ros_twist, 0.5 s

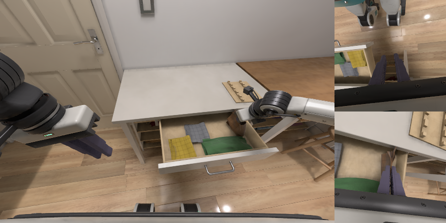R 512 -382 795, 44 -20 -88, 13 -95 28, 4. L 279 191 932, 2 -18 -98, -14 97 -18, 22. Base. Head 0 48. Camera 149 0 1259, 67 0 -74, 0 -100 0

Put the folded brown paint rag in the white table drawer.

right_twist: {linear: {x: 0.002, y: 0.044, z: -0.045}, angular: {x: -0.16, y: -0.04, z: 0.01}}
right_gripper: {position: 0.002}
left_twist: {linear: {x: 0.000, y: 0.000, z: 0.000}, angular: {x: 0.00, y: 0.00, z: 0.00}}
left_gripper: {position: 0.022}
cmd_vel: {linear: {x: 0.000, y: 0.000}, angular: {z: 0.000}}
head: {pan: 0.00, tilt: 0.00}
